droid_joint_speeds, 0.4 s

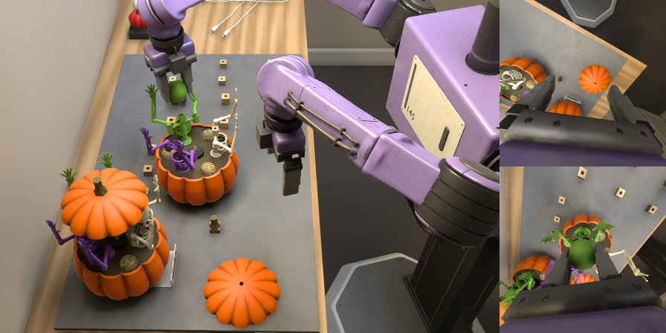R joints 112 45 76 78 -35 -115 -37, 577 -276 266, -1 3 -100, -96 -29 0, 43. L joints 130 21 70 101 96 97 -138, 424 16 292, 0 0 -100, 0 100 0, 94. Torso joints 772. Base. Camera 638 666 1100, -15 -63 -76, -97 25 -2

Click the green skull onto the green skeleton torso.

[-0.06, 0.02, 0.05, 0.01, -0.05, 0.01, 0.00, 0.68, 0.00, -0.01, 0.00, -0.01, 0.00, 0.00, 0.00, 0.00, -0.001, 0.000, 0.000, 0.000]
